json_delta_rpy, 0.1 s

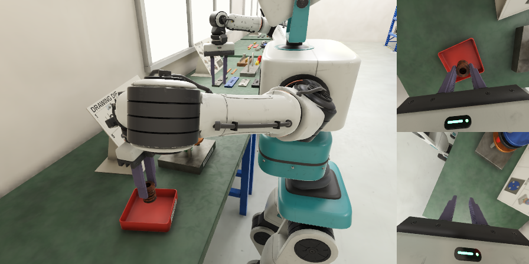R 352 -342 1074, 0 0 -100, 95 31 0, 38. L 426 257 935, -1 -1 -100, -7 -100 1, 38. Base. Camera 112 724 1394, 28 -84 -47, -96 -29 -5

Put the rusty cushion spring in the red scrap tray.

{"left": {"position": {"x": 0.3, "y": 0.6, "z": -0.4}, "grip": 0.22}}
